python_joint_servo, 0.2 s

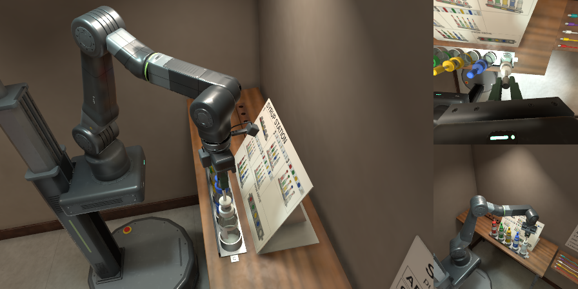R joints 38 35 65 0 81 -47, 457 -389 282, 1 0 -100, 16 -99 0, 16. Torso joints 501. Base. Camera 425 -963 892, 4 76 -65, 98 -15 -11
arm.servo_j([0.660, 0.604, 1.128, 0.006, 1.406, -0.824])
arm.gripper.move(0.016)
torso.move(0.501)
base.move(0.000, 0.000, 0.000)

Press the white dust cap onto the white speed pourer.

arm.servo_j([0.660, 0.606, 1.129, 0.007, 1.404, -0.825])
arm.gripper.move(0.000)
